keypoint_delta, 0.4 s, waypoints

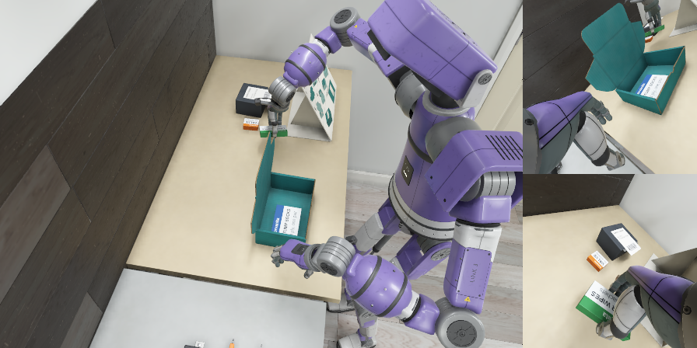R 61 1050 1117, 3 96 -29, -9 29 95, 51, tips 16 15 124, 21 81 125, 4 81 125, -12 80 121. L 107 1010 540, -1 100 1, 77 1 -64, 62, tips 15 -8 125, 21 -85 126, 4 -86 125, -13 -86 122. Base. Camera 1147, 1 76 65, 100 -1 0

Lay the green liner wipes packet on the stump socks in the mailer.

R578510402529481487515489448t500512499i500493499m500498500r500498500 L500500500496500502503500497t500500500m500500500r500500500 B500500500
